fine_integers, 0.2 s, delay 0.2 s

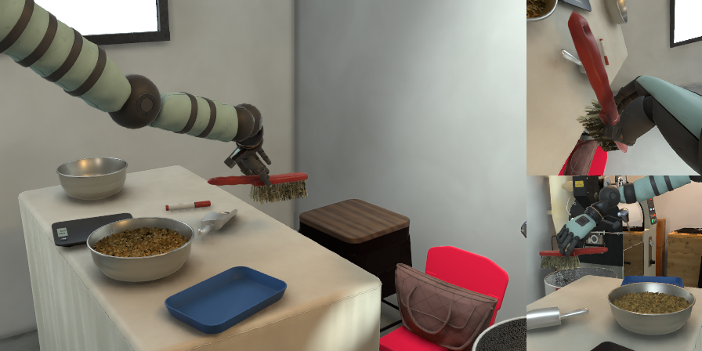R 681 250 182, 57 -3 -82, 0 100 -3, 30, tips 15 24 124, 22 69 126, 5 69 126, -12 61 121, -32 64 109. Camera -104 -1052 667, 50 82 -30, 85 -52 -1
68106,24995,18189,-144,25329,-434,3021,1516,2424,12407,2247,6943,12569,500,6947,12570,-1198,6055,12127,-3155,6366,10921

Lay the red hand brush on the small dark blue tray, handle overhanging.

64289,21788,17511,-131,25238,-393,1536,2015,5877,11106,2048,4793,11870,500,5697,12070,-1185,6047,12094,-3176,6367,10923
